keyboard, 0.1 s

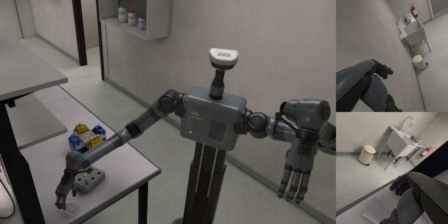R -439 1142 932, -1 100 0, -38 0 -92, 72, tips 16 3 123, 28 91 124, 6 91 125, -13 41 66. L 390 581 576, 0 100 0, 40 0 92, 96, tips 17 13 122, 29 -106 123, 6 -107 125, -18 -107 121. Base. Camera 1238, 3 53 85, 100 -6 0

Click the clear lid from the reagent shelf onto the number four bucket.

R> x1
